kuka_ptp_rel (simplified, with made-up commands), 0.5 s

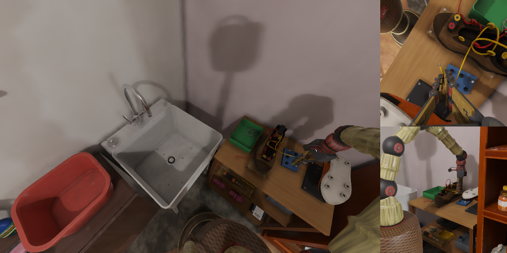R joints 6 20 23 87 3 52 44, 623 -53 119, -4 5 -100, 79 61 0, 2. Torso joints 159. Base. Head 39 54. Camera 37 237 841, 46 37 -81, 62 -78 0

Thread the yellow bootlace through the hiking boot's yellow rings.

PTP_REL {A1 -1.18, A2 -4.36, A3 1.67, A4 5.51, A5 8.53, A6 -5.30, A7 34.45}
GRIP(0.0)
